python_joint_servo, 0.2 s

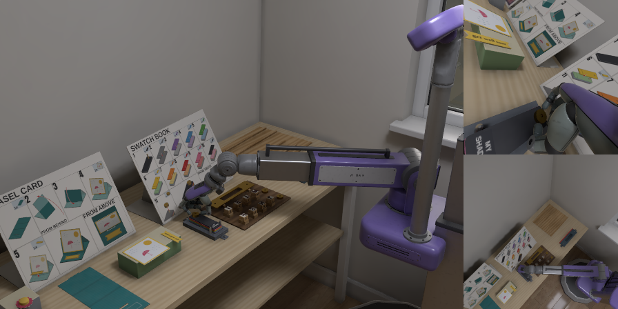R joints -38 93 150 -6 -57 8, 636 453 34, 0 -1 -100, 86 51 -1, 15, tips 17 24 104, 17 71 105, 7 36 86, -9 31 78, -18 32 70. Torso joints 500. Base. Camera -493 1775 1135, 53 -72 -45, -81 -59 0
arm.servo_j([-0.659, 1.628, 0.150, -0.100, -0.995, 0.148])
arm.gripper.move(0.015)
arm.move_thumb(0.017, 0.024, 0.104)
arm.move_index(0.017, 0.071, 0.105)
arm.move_middle(0.007, 0.036, 0.086)
arm.move_ring(-0.009, 0.031, 0.078)
arm.move_little(-0.018, 0.032, 0.070)
torso.move(0.500)
base.move(0.000, 0.000, 0.000)

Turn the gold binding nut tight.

arm.servo_j([-0.575, 1.625, 0.163, 0.294, -1.039, -0.493])
arm.move_thumb(0.017, 0.025, 0.104)
arm.move_middle(0.007, 0.036, 0.087)
arm.move_ring(-0.009, 0.031, 0.077)
arm.move_little(-0.018, 0.033, 0.071)
